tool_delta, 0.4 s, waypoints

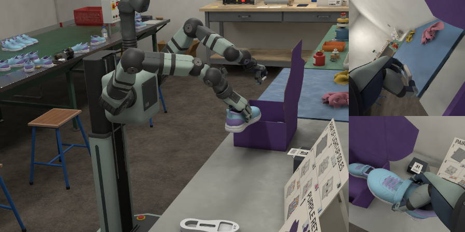R 211 639 1757, 8 84 54, 85 22 -47, 64, tips 12 2 105, 18 78 106, 3 80 106, -11 80 103. L 370 654 2194, 17 98 14, -60 22 -77, 18, tips 14 -18 91, 14 -59 92, 5 -38 53, -9 -35 47. Base. Camera 843, -2 34 94, 100 6 0

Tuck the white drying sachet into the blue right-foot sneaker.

R501500500500500500485t501530497i500484500m500489500r500496500 L499499500500500500485t500497498i500505498m500500500r500500500 B481593525
